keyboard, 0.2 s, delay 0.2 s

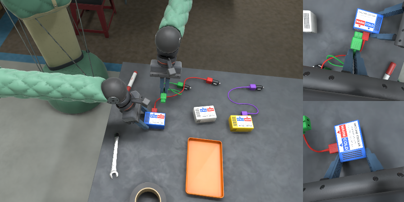R -18 811 426, 50 87 -5, -10 0 -100, 55. L 52 747 519, -3 94 -34, -100 0 9, 5. Camera 831, 0 85 53, 100 0 0

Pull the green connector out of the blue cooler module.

R> x10 L> d38 w11 q2 x5
